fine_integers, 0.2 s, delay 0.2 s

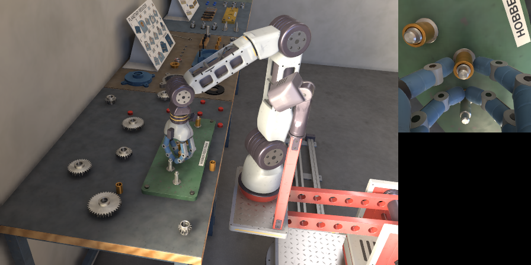R 618 157 44, 2 0 -100, -90 43 -2, 19, tips 19 -18 146, 18 17 146, -18 7 144, -18 -8 144. Base. Camera 403 1161 826, 12 -82 -55, -99 -17 3
61761,15725,4360,-16707,26456,-202,1904,1858,-1807,14620,1842,1698,14638,-1842,745,14363,-1842,-758,14365,0,0,0

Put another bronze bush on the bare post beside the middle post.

61749,15727,5760,-16629,26593,-134,4109,1868,-3055,14625,1842,2913,14643,-1842,2756,14565,-1842,-2769,14567,0,27,0
